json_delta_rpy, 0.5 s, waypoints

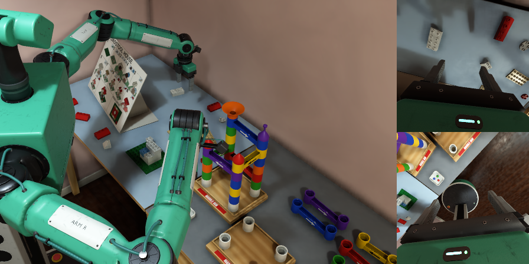R 484 -129 368, 0 0 -100, 0 -100 0, 110. L 524 712 121, 0 -1 -100, 57 -82 1, 79. Base. Camera 436 -921 1234, 7 75 -65, 100 -8 2

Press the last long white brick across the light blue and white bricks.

{"right": {"position": {"x": 0.1, "y": 0.0, "z": 0.0}, "rotation": {"roll": 0.1, "pitch": -0.1, "yaw": 0.0}}, "left": {"position": {"x": -18.3, "y": 54.2, "z": -23.5}, "rotation": {"roll": 0.1, "pitch": 0.2, "yaw": 36.6}}, "base": {"forward": 0.1, "left": 0.0, "turn_left": 0.0}}
